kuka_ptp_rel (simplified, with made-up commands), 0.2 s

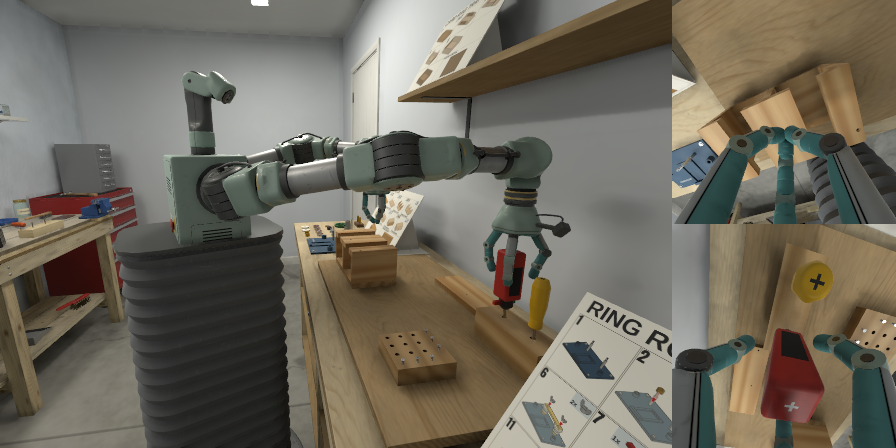R joints 111 53 -122 47 -105 106 -8, 545 -571 199, 0 0 -100, -82 57 0, 75, tips 0 -45 147, 40 22 147, -40 22 147. L joints 106 -3 -102 59 -103 105 -77, 564 -64 222, 1 0 -100, -24 -97 0, 0, tips 0 9 146, 5 -4 146, -8 -2 146. Torso joints 405. Base. Camera -116 -954 462, 49 84 -22, 86 -50 -1

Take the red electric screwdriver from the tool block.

R: PTP_REL {A1 -2.51, A2 0.45, A3 1.05, A4 0.50, A5 0.69, A6 -2.59, A7 1.47}
R: GRIP(74.9)
